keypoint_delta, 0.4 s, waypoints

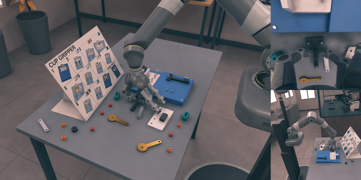R 17 744 863, 8 100 -5, 87 -9 -48, 14, tips 0 -21 158, 30 125 157, 0 16 160, -30 122 160. Base. Camera 750, 0 61 79, 100 0 0

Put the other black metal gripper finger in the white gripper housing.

R500493500512500494488502507t500506498i500489508m500493496r500490508
